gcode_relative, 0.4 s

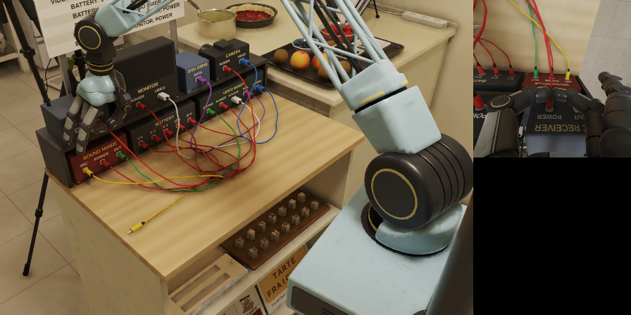R 847 42 168, 13 3 -99, 13 99 5, 0, tips 0 -14 159, 30 94 176, 0 7 161, -30 94 176. Camera -56 687 832, 48 -65 -59, -81 -59 0

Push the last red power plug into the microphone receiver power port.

G91 G1 X7.7 Y-1.3 Z3.8 A0.0 B-1.9 C2.0 S0.0
